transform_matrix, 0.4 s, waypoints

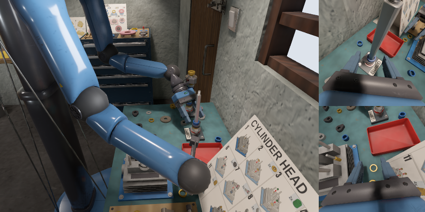R 444 -287 51, 3 67 -74, 100 -5 0, 50. L 510 -40 91, 41 -65 -64, -85 -53 0, 64. Base. Camera 365 -721 589, -1 84 -54, 100 -1 -2
right matrix: 0.037 0.999 0.034 0.444 0.743 -0.050 0.667 -0.287 0.668 0.001 -0.744 0.051; gripper: 0.050
left matrix: 0.337 -0.850 0.406 0.510 -0.546 -0.528 -0.651 -0.040 0.767 -0.002 -0.642 0.091; gripper: 0.064
base: 0.000 0.000 0.000

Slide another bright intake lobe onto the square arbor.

right matrix: 0.036 0.999 0.035 0.444 0.743 -0.050 0.667 -0.286 0.668 0.002 -0.744 0.052
left matrix: 0.167 -0.953 0.251 0.440 -0.734 -0.290 -0.613 -0.031 0.658 -0.082 -0.749 0.101
